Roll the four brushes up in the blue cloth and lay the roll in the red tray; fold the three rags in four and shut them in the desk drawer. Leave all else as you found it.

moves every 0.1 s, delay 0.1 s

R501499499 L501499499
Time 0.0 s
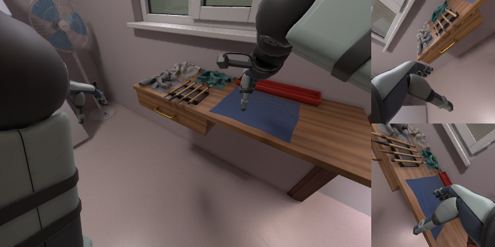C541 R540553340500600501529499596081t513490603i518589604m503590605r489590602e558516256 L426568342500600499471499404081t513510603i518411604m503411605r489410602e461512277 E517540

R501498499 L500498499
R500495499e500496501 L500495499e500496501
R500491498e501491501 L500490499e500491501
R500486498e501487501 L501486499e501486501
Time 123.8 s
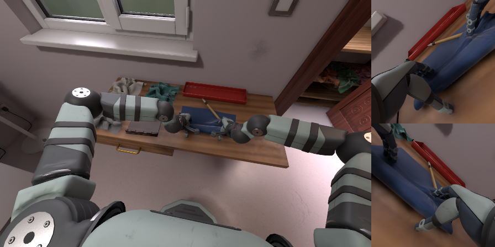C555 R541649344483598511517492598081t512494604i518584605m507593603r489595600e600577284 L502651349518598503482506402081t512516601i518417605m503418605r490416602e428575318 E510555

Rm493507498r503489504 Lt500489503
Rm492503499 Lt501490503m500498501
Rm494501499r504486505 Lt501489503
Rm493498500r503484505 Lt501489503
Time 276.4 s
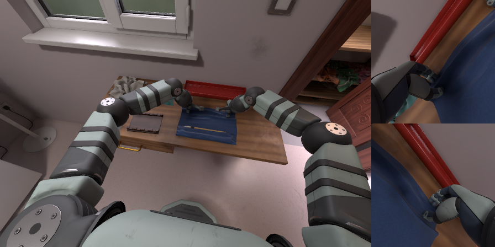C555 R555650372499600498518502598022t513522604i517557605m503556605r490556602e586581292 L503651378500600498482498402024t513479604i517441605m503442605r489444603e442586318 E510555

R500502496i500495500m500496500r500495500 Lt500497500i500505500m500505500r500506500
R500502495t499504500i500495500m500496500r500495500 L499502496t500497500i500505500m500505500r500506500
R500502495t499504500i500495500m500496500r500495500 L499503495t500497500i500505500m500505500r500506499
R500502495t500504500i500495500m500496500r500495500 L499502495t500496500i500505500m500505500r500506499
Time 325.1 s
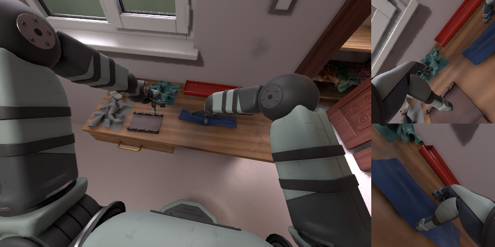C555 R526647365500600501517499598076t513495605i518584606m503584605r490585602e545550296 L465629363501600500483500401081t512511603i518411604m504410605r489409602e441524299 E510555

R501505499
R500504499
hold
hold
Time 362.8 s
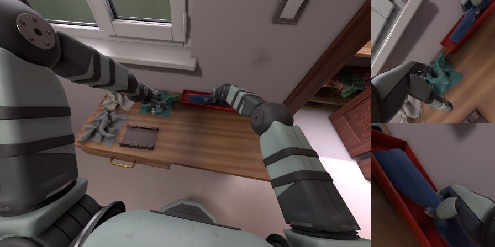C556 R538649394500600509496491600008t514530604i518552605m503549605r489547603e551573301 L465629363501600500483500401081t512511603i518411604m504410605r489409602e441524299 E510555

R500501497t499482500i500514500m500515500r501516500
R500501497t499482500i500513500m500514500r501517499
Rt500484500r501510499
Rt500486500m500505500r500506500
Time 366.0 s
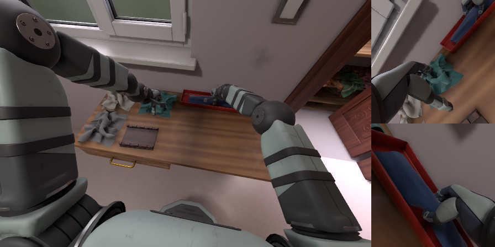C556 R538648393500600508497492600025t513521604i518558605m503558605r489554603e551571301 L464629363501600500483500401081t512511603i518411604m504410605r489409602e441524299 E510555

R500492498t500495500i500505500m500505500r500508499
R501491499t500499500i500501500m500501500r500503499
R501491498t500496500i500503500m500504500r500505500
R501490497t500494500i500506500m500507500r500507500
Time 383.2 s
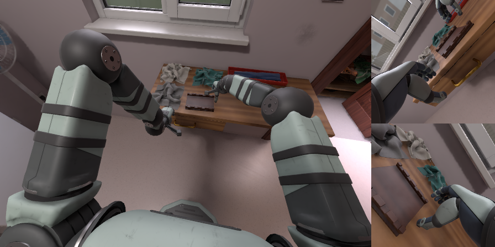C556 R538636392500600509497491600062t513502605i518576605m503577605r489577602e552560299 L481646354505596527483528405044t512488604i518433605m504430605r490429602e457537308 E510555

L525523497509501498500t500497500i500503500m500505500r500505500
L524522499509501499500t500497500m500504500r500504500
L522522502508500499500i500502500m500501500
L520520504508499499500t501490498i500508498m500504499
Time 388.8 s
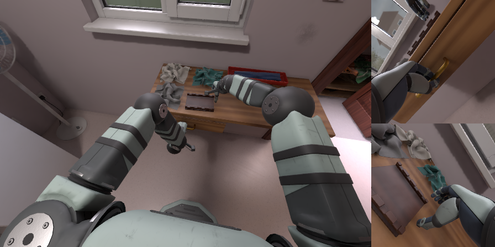C556 R537636391500600508497492600062t513502605i518576605m503577605r489577602e551559298 L496677360508589544483545412000t514458601i517454605m505459604r489457603e473577313 E510555

L496499474500499500500r502508496
L495499472
L494499469
L493499467
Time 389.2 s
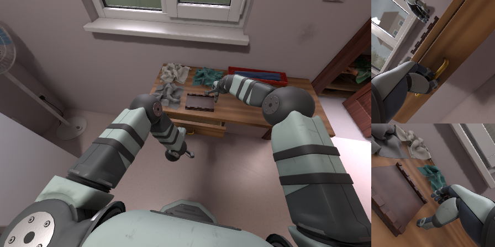C556 R537636391500600508497492600062t513502605i518576605m503577605r489577602e551559298 L495677351508589544483545412000t512457601i518454605m503460604r489457603e469580314 E510555

L493499466
L494499466
L494499466
L494499466
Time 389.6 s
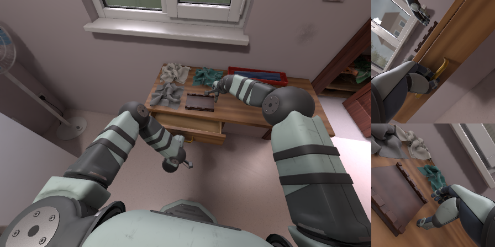C556 R538636391500600508497492600062t513502605i518576605m503577605r489577602e551559299 L493676338508589545484545412000t512457601i518454605m503460604r489457603e458589316 E510555

L494499467
L494499468
L494499469
L494499471
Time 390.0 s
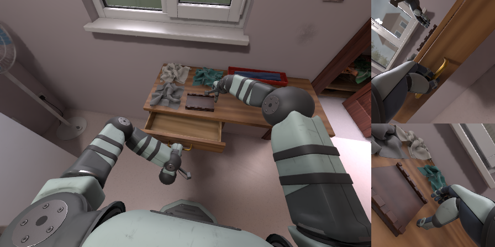C556 R538636392500600508497492600062t513502605i518576605m503577605r489577602e552559299 L491676327508589545484545412000t512457601i518454605m503460604r489457603e441603312 E510555

L495499473
L496499477
L496499480
L497499483
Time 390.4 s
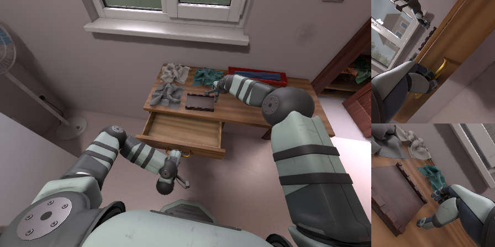C556 R538636392500600508497492600062t513502605i518576605m503577605r489577602e552559299 L489676319508589545484546413000t512457600i518454605m503460604r489457603e435610308 E510555

L497499485
L498499489
hold
hold
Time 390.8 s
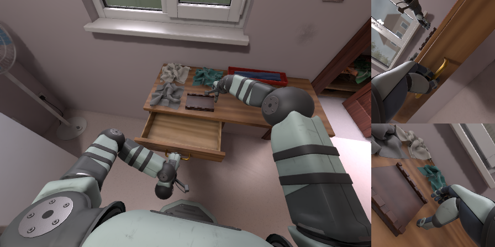C556 R538636392500600508497492600062t513502605i518576605m503577605r489577602e552559299 L489676316508589545484546413000t512457600i518454605m503460604r489457603e433612306 E510555

L500499499500500500500
hold
hold
Li498521489
L500499499500500500500
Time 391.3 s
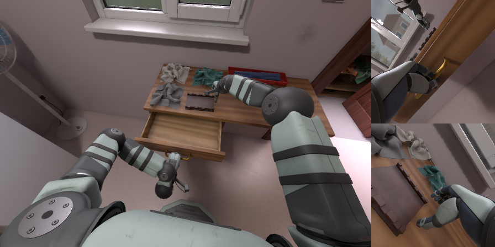C556 R538636392500600509497491600062t513502605i518576605m503577605r489577602e552560299 L489676316508589545483546413000t512457601i518455605m503461603r489458602e433612307 E510555

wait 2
Li498520490
L500499499i498519490
Lt505475481
hold
Lt505476481i500519490
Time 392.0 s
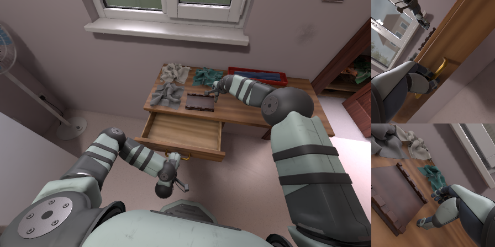C556 R538636392500600509497491600062t513502605i518576605m503577605r489577602e552560299 L489677317508589545483545413000t512456600i517455605m503462603r489459602e434612307 E510555

Lt504477481i500518490
L500498497t502488490i502509497m501504498r501503499
L499497495500499500500t499502498i504498502m500501500r500501500
L499497493t498504498i503496502m500499500r500499500
Lt497504499
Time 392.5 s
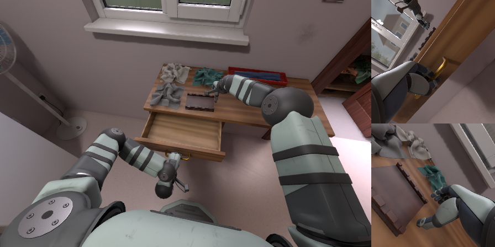C556 R538636392500600508497492600062t513502605i518576605m503577605r489577602e552560299 L489677316508589545483545413000t512457599i519455605m503462603r489459602e433612307 E510555

L499498493m500498500r500500499
L499498494500499500500t497503501r500500499
Lt497506501i499498499m500496499r500497499
Lt498513504i497495498m500487501r501491499
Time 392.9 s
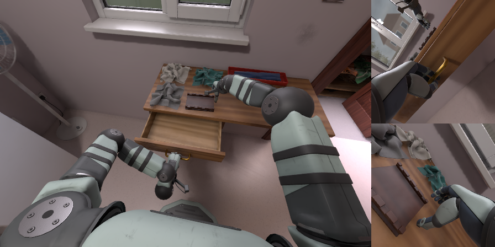C556 R538636392500600508497492600062t513502605i518576605m503577605r489577602e552559299 L488676315508589545484545412000t512461597i520449607m502458604r488455603e432613306 E510555

Lt499515504i497492497m500486500r501489498
Lt501511504m501488501r501490498
Li500498500m501496500r502493499
L501498499t501504502m501499501r501498500
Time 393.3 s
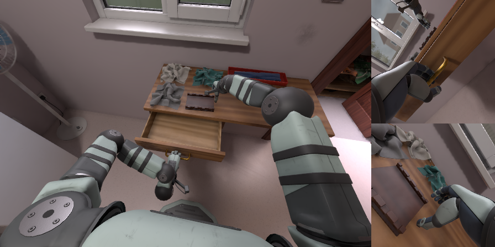C555 R538636392500600509497491600062t513502605i518576605m503577605r489577602e552560300 L488676315507589544484545412017t510473601i518443605m502445604r489445602e432613306 E510555

L501495498500500499500t501502501i500502501r500501501
L500492497t501501501r499502501
L500489496
L500486495498500500500t501500501
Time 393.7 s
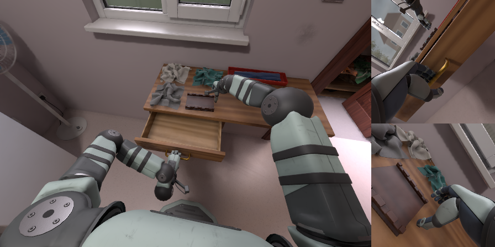C555 R538636392500600508497491600062t513502605i518576605m503577605r489577602e552560299 L488674315508589545485545412023t511479604i518443605m503443605r490442602e431613306 E510555

L500483496495500501500t501499501i500501500r500501500
L500481497492500502500
L500478498491501502500
L500474501491502502500
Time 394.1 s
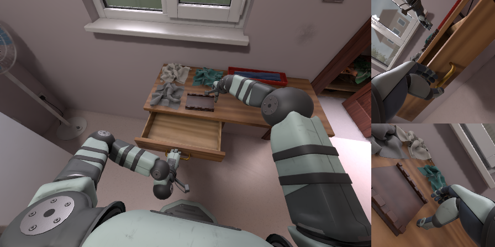C555 R538636392500600509497491600062t513502605i518576605m503577605r489577602e552560300 L488668313507592538484539409023t512478605i518443605m503443606r490443602e423612304 E510555

L502471506491503502500
L503471511492504502500e467511471
L504475513494504501500e476521465
L503478513495503501500e487528462
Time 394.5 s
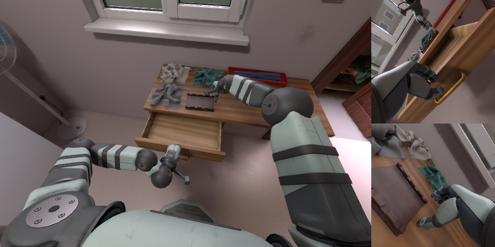C555 R538636392500600509497491600062t513502605i518576605m503577605r489577602e552560299 L489657315506597525480526406022t512478605i518443605m504443606r490443602e409614295 E510555

L504479514496503501500
L504480516496504501500
L504481518496504502500
L502482519495503502500
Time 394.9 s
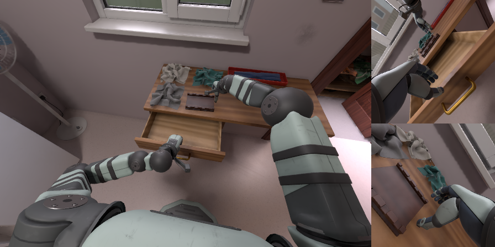C555 R538636392500600509497491600062t513502605i518576605m503577605r489577602e552560300 L491648322506598518475519405022t512478605i518443605m504443606r490443602e409629278 E510555

L504482522495504502500e552529486
L506482527496505502500e552515504
L509482530497505503500e546504517
L507488519e528499516
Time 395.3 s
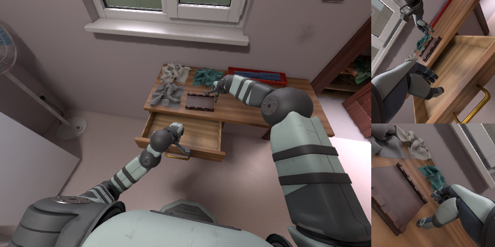C555 R538636392500600509497491600062t513502605i518576605m503577605r489577602e552560300 L491641331504599510470511405022t512478605i518443605m504443606r490443602e430642270 E510555

L503495506e509499508
Le501500502
hold
hold
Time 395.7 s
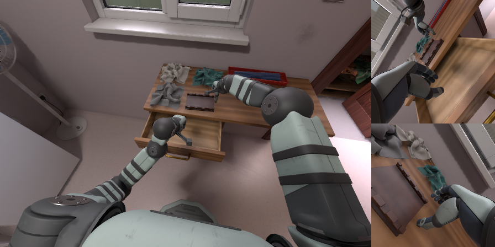C555 R538636392500600509497491600062t513502605i518576605m503577605r489577602e552560299 L493638336503600508468509406022t512478605i518443605m504443606r490443602e437642274 E510555

hold
hold
hold
L501499499
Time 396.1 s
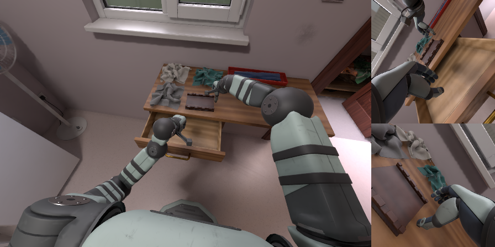C555 R538636392500600509497491600062t513502605i518576605m503577605r489577602e552560300 L493638336503600509467509406022t512478605i518443605m504443606r490443602e437642274 E510555

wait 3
L501499499
L503496502502500500500
L506492507505500501500
L510488513509501502500e498492515
